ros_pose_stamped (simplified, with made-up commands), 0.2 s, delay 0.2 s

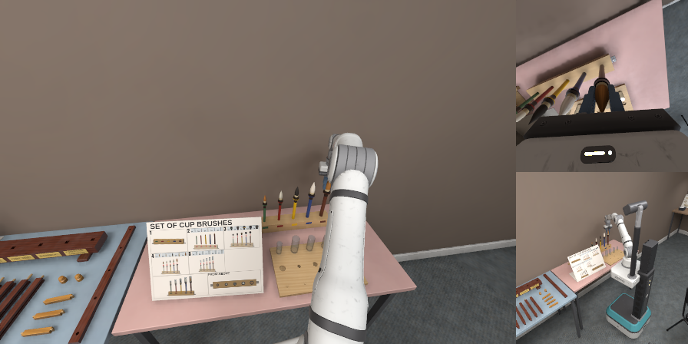R 649 -347 244, -1 0 -100, -38 -93 0, 23. Base. Camera 9 131 819, 81 -18 -56, -22 -98 0
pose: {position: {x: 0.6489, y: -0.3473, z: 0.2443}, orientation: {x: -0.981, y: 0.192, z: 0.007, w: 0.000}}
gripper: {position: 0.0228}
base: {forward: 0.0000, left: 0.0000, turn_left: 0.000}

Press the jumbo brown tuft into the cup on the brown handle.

pose: {position: {x: 0.6492, y: -0.3474, z: 0.2490}, orientation: {x: -0.981, y: 0.192, z: 0.009, w: 0.001}}
gripper: {position: 0.0008}
base: {forward: -0.0002, left: 0.0000, turn_left: 0.000}
